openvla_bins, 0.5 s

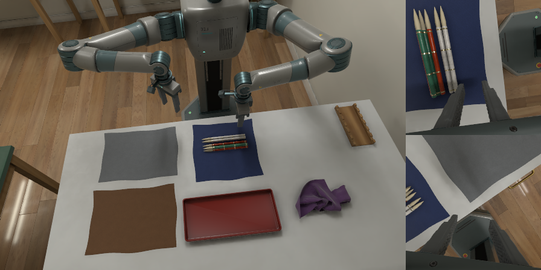R -146 -136 1166, 5 51 86, -79 -51 35, 67. L 172 -69 1202, 6 51 86, -9 -86 51, 37. Base. Camera 1934, -6 -51 -86

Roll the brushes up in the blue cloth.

169 148 142 132 158 178 100 132 127 131 128 128 128 73 128 128 128
